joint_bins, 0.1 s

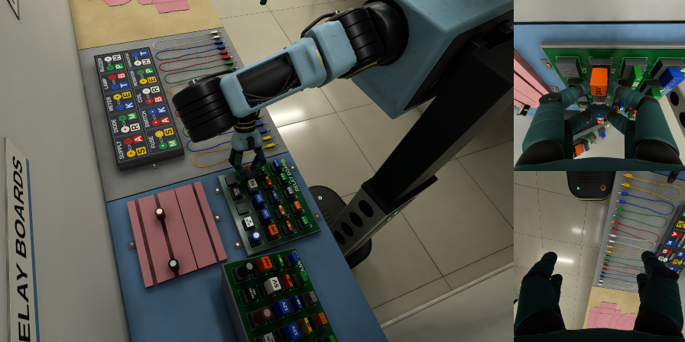R joints 96 -3 -84 69 94 -98 -17, 460 84 1183, 0 0 -100, 0 100 0, 112, tips 19 -66 131, 19 66 131, -19 66 131, -19 -66 131. L joints 29 77 -83 119 -114 79 -55, 159 350 868, -49 15 -86, -23 -97 -4, 15, tips 18 15 129, 19 -16 131, -19 -6 127, -19 5 127. Torso joints 841. Base. Camera -224 670 1684, 39 -36 -85, -55 -83 10

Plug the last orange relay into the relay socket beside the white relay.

128 128 128 129 128 128 128 255 128 128 128 128 128 128 128 128 128 128 128 128 129 133 130 133 131 130 127 45 128 129 128 128 127 128 128 127 128 128 130 128 128 128 128 128
